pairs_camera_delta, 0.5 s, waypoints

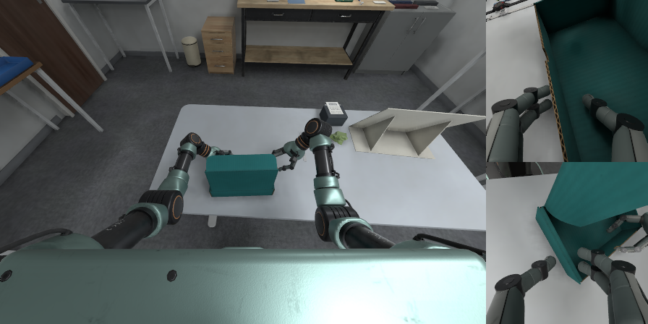R 153 16 738, -50 57 65, -82 -55 -15, 31, tips 0 -25 145, 12 23 147, -12 24 147. L -64 15 840, 68 41 60, -27 91 -32, 44, tips 0 31 145, 12 -31 147, -12 -30 147. Base. Head 0 57. Camera 741, 0 -54 -84

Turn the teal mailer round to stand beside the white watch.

R: position x=-7 y=-6 z=+13 rotation rx=+12.4 ry=-1.8 rz=-17.0 grip=+1 thumb thumb_x=+0 thumb_y=+0 thumb_z=+0 index index_x=+0 index_y=+0 index_z=+0 middle middle_x=+0 middle_y=+0 middle_z=+0 | L: position x=+3 y=+7 z=+7 rotation rx=+0.8 ry=-0.1 rz=-0.2 grip=+5 thumb thumb_x=+0 thumb_y=+5 thumb_z=+2 index index_x=+0 index_y=+0 index_z=+0 middle middle_x=+0 middle_y=+0 middle_z=+0 | base forward=+0 left=+0 turn_left=+0.0
